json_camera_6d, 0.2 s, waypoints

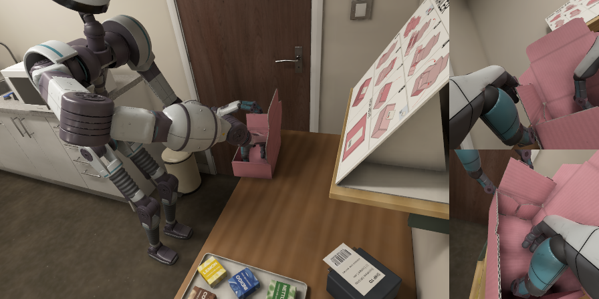R 131 47 1140, 16 80 58, 73 -49 47, 73, tips 21 10 153, 30 104 154, 6 104 154. L 128 -120 1245, 85 52 10, -49 71 51, 70, tips 20 -13 153, 30 -104 155, 6 -104 155. Base. Camera 1576, -16 -80 -58
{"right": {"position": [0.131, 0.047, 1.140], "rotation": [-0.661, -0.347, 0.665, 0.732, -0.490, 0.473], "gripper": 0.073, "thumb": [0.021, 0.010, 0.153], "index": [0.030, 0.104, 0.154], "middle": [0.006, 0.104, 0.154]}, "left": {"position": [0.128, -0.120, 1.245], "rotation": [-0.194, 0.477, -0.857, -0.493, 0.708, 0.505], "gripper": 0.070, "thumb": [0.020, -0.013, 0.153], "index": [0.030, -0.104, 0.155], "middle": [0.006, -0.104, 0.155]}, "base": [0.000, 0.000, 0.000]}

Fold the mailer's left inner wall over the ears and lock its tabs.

{"right": {"position": [0.132, 0.059, 1.147], "rotation": [-0.663, -0.350, 0.661, 0.731, -0.490, 0.474], "gripper": 0.054, "thumb": [0.021, 0.019, 0.153], "index": [0.030, 0.101, 0.155], "middle": [0.006, 0.103, 0.154]}, "left": {"position": [0.126, -0.116, 1.238], "rotation": [-0.278, 0.587, -0.760, -0.458, 0.615, 0.642], "gripper": 0.074, "thumb": [0.022, -0.009, 0.153], "index": [0.030, -0.104, 0.155], "middle": [0.006, -0.104, 0.155]}, "base": [0.000, 0.000, 0.000]}
